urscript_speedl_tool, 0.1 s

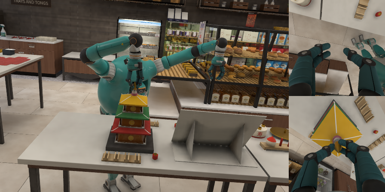R -23 352 1190, 5 100 2, 70 -4 71, 6, tips 0 -12 145, 12 12 147, -12 11 146. L 519 362 1582, 0 100 0, -99 0 -17, 32, tips 0 25 145, 12 -24 146, -12 -24 146. Base. Camera 678, 3 32 95, 100 -8 0

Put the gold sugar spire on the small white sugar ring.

speedl(in_tool([0.000, -0.001, 0.020, 0.00, 0.00, 0.00]), a=5) # right
rq_move(255) # right
set_thumb([0.000, 0.000, 0.000]) # right
set_index([0.000, 0.000, 0.000]) # right
set_middle([0.000, 0.000, 0.000]) # right
speedl(in_tool([-0.099, -0.115, -0.016, 0.00, -0.01, -0.43]), a=5) # left
rq_move(179) # left
set_thumb([0.000, 0.000, 0.000]) # left
set_index([0.000, 0.000, 0.000]) # left
set_middle([0.000, 0.000, 0.000]) # left
set_base([0.000, 0.000, 0.00])
